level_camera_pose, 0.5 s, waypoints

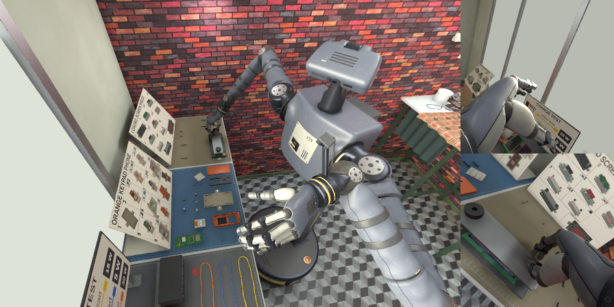R -89 894 1050, 0 100 -3, -93 -1 -38, 13, tips 24 40 120, 24 69 126, 6 67 125, -10 40 62, -22 40 55. L 44 397 217, -92 38 9, 23 35 91, 96, tips 15 12 123, 21 -106 124, 4 -106 125, -13 -107 122, -28 -104 102. Base. Camera 1805, 1 72 69, 100 -1 0
R478723512500600497407499462013t500500500i500500500m500500500r500500500l500500500 L511599304408538509523535591096t500500500i500500500m500500500r500500500l500500500 B500500500

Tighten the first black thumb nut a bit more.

R478724514500600498408499462042t492478503i500505499m500507500r500500504l500500504 L511599305408538509523535591096
